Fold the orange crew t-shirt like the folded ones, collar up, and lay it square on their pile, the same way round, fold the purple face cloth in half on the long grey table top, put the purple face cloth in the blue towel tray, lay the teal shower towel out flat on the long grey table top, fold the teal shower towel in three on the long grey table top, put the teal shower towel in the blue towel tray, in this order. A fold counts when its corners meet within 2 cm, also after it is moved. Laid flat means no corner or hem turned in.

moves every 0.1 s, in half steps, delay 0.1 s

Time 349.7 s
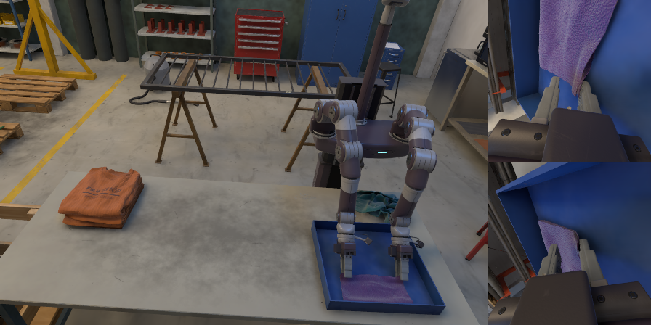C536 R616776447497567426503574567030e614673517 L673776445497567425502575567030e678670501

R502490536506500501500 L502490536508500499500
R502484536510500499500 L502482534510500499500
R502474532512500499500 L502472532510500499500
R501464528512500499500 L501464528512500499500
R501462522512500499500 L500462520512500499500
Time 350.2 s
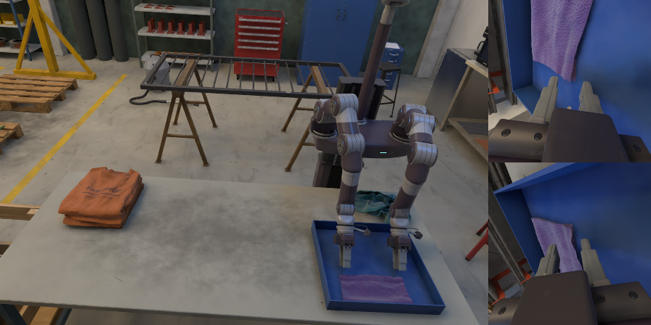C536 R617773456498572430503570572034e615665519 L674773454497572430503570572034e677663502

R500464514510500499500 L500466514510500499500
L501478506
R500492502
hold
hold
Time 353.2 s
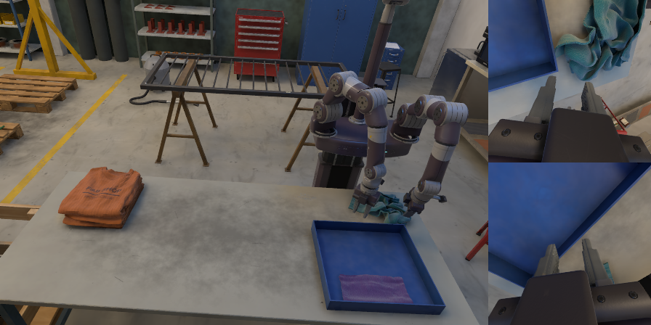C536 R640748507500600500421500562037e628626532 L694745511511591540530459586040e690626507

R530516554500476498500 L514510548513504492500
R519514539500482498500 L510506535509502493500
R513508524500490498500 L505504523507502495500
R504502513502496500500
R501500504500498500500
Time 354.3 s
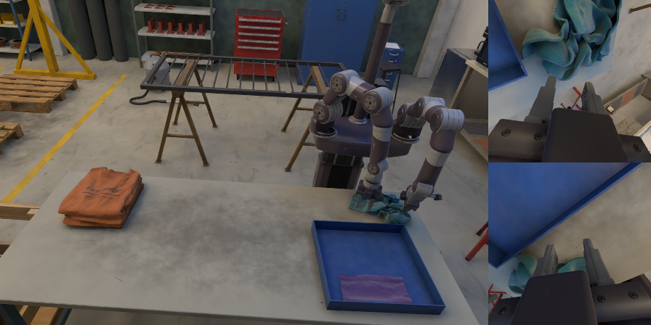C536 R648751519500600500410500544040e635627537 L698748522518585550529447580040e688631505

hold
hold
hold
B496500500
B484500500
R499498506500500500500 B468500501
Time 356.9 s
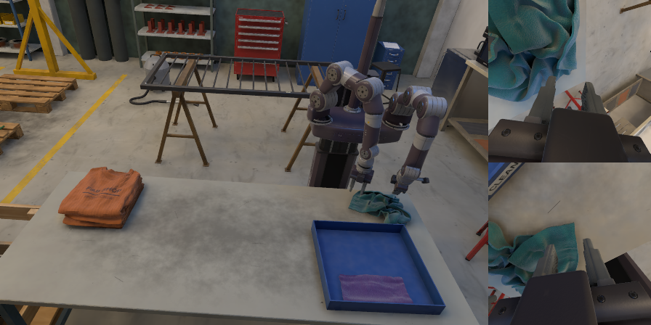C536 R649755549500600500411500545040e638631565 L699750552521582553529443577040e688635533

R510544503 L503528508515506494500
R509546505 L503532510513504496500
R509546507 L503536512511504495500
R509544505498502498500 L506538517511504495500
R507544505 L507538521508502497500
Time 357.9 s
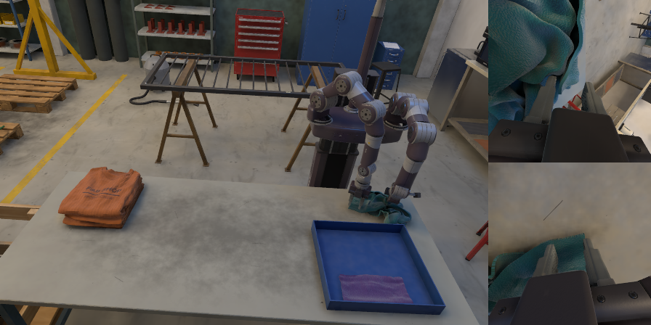C536 R653778550500600500411500546040e645652561 L703767561529571564529429564040e686658529

R498508502500500500500 L504500515
L501498506
hold
R500498502
hold
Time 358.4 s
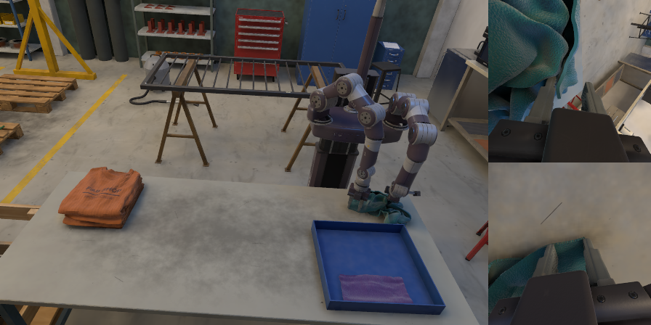C536 R653781550500600500411500546040e645655561 L704768564529571564529429564040e687658529

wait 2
R500504500 L498500500500500500494
R502510500 L498502500500500500487
R502508500 L498502498
R500502500500500500493 L497504496500500500493
L497504496
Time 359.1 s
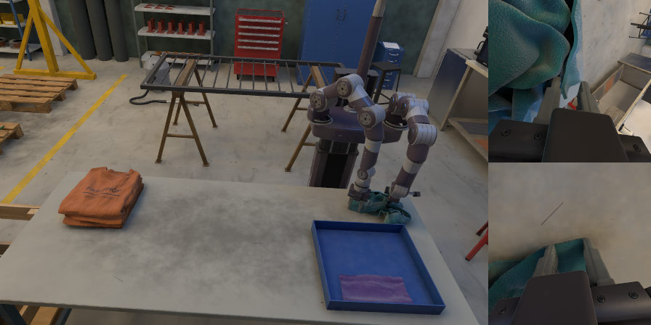C536 R653782550500600500411500546040e645656561 L704769563529571565529429564020e687659529

R498502504500500500495 L497504496498500500493
R496502503 L496504498
R494502503500500500494 L496504498500500498494
R493502505 L497504496500500500494
R495502505500500500494 L497504496500500500495
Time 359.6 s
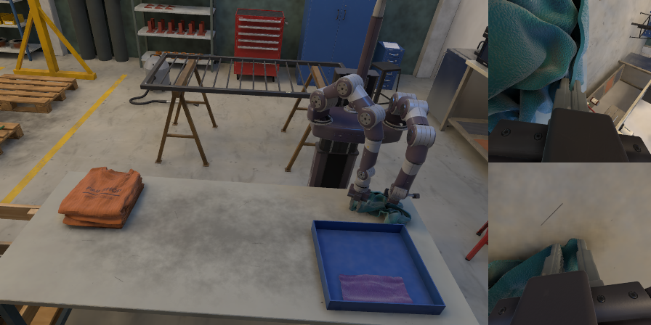C536 R653782550500600500411500546023e645656560 L703770562529571564529429564004e686661529

R493502505
R493502505500500500495 L498500502
R493502505 L498500502
R493502507500500502493e495504505
R493502507500500502493e493504505
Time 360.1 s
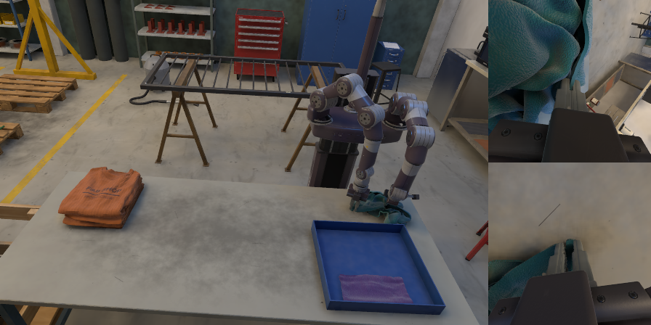C536 R652782550500600500411501546005e644656561 L703771561529571564529429564003e686662529

R493502505e496504501
Re498504498
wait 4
L498498502
hold
hold
R496494503502502500500 L500494500498498502500
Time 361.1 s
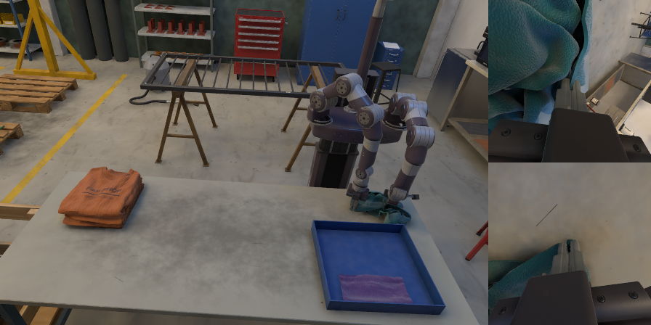C536 R652782551500600499411500546005e644656561 L703771561529571564529429564003e686662529

R496486503502506500500 L500486498494496503500
R496470500500514500500 L501476494489492505500
R494452499500520500500 L503466488485488508500
R492438497500524500500 L506458485481486510500
R493432495500528500500 L506454483479486509500
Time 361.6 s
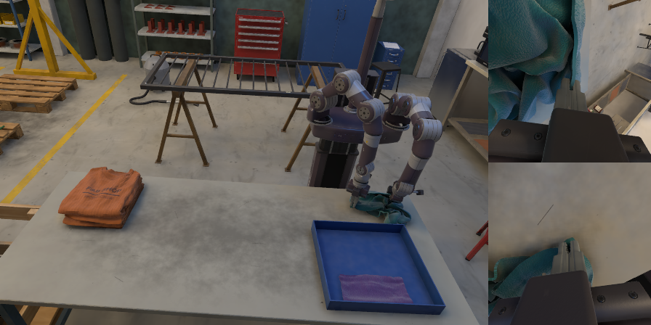C536 R651773550500600500419500558004e642647562 L704764558519579558527439574003e692650530

R491430493500530500500 L504452482477488509500
R489430491500532500500 L502452482477488507500
R485432490500532500500 L498454482479488504500
R483434490500532502500 L498456484482490502500
R483436488502532502500 L498458484482492502500
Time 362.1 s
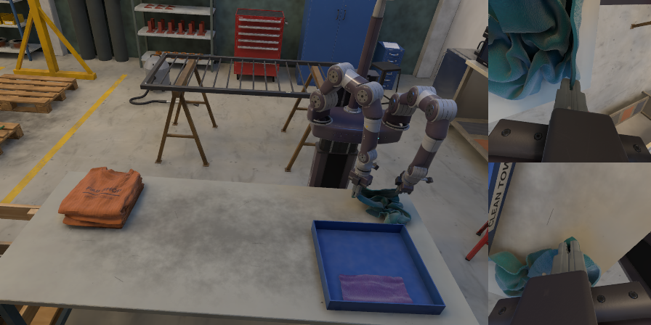C536 R648754547500600499439501579004e636630565 L704752553509590542522457588003e699631535

R484438486502530500500 L498460482482492502500
R484436486500530500500 L498458480480492502500
R482434484500530500500 L498456480480492502500
R482434486500530500500 L498454480479492504500
R482434486500528502500 L497452477479492504500
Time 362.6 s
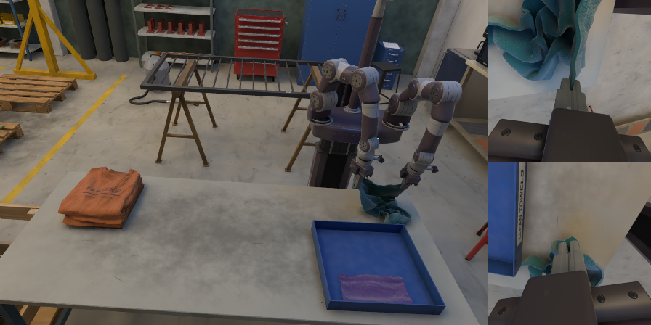C536 R643737543501600500464501593004e628616569 L704740547505597525515475596003e701616544

R482434484500524502500 L497448475478492501500
R484434484500522500500 L497444475478492501500
R486432484496522500500 L497440475480494502500
R484432486494522499500 L497438473480494502500
R484434486494522499500 L497436475480494502500
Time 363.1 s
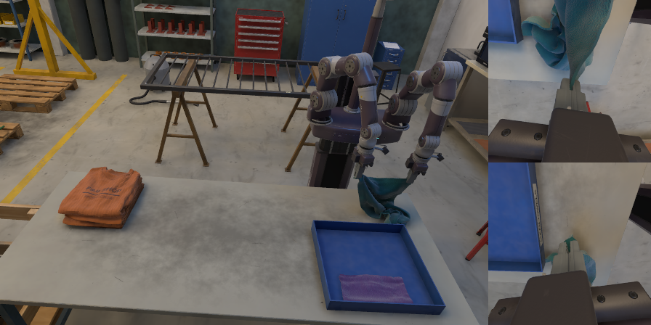C536 R639719538501600497485503599004e621605577 L704725540502600505509495599003e701601557

R486438486492518501500 L497434475482494502500
R488442486490516501500 L495434475482496502500
R488446486490514499500 L495434475482496500500
R488448486488512499500 L495434475484496500500
R489450489488510501500 L494436479486498502500
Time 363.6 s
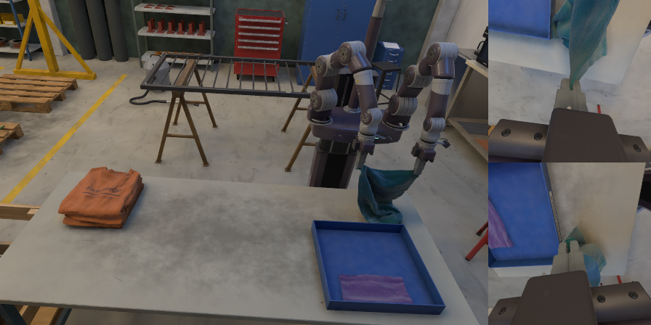C536 R636705534501599489498511599004e616598584 L703709534502599490505510599003e700592571

R491456489488508501500 L494440481486498502500
R493464491490506499500 L494448483488498501500
R495476495494502499500 L496464487492500499500
R496486498496500501500 L497478492496500500500
R498494498 L499490496
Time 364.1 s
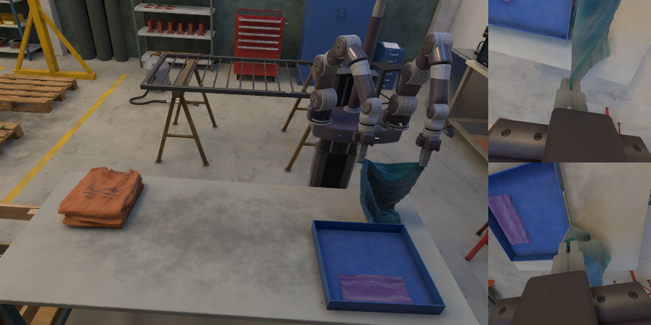C536 R634696532500598480504520598004e613594592 L702696529501598480504520598003e699586584

hold
L500498502498500500500
R500498502 L500498502
hold
hold
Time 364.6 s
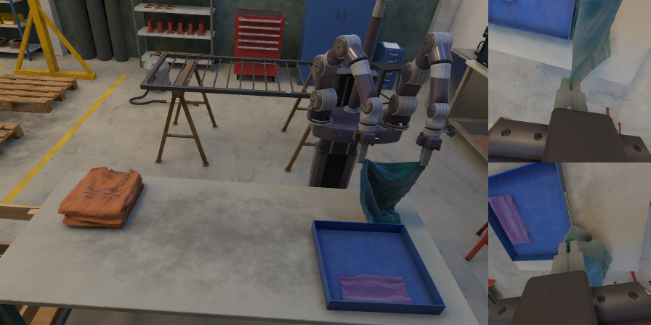C536 R634695531500598480504520598004e613594592 L702695529501598479504521598003e699586585

hold
hold
hold
hold
hold
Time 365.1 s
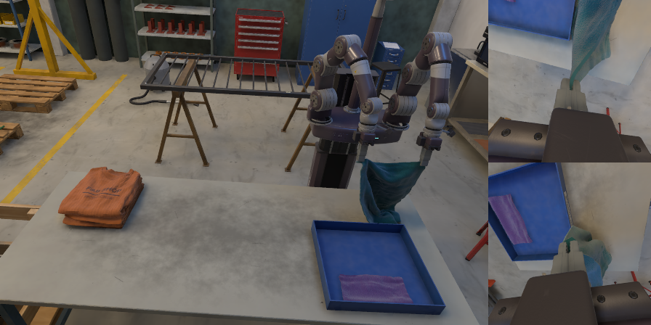C536 R634695531500598480504520598004e613594592 L702695529501598479504521598003e699586585

hold
hold
hold
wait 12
R500492502498500500500 L500490500498500502500
R498482498496500500500 L498482498496500501500
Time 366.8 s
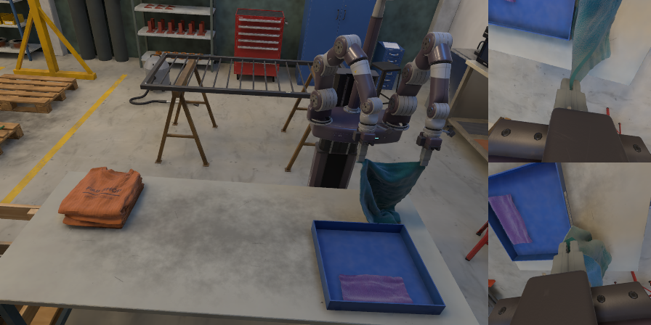C536 R634695531500598480504520598004e613594592 L702695529501598479504521598003e699585585

R497466496492500499500 L499466494492500499500
R493452491490502499500 L497452492488500499500
R491442489486502500500 L496440487486500500500
R492434487484500500500 L496434485486500500500
R494430487484500500500 L498432484484500500500
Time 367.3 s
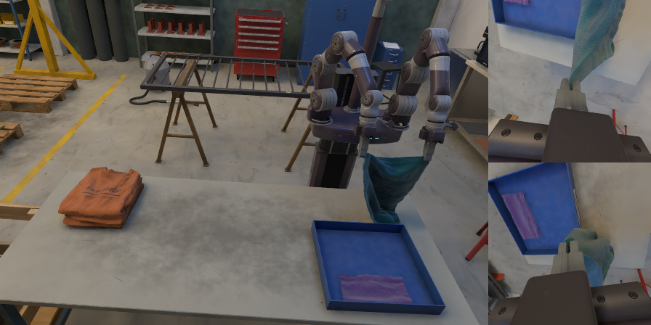C536 R633684528500595470504530595004e609591600 L701683526501595470504530595003e699583596

R492430485484500502500 L498430484484500500500
R492432483484500502500 L498430484484500500500
R492432483484500502500 L498430484484500500500
R492432485482500500500 L496432483482500500500
R494432487482500500500 L496432483482500500500
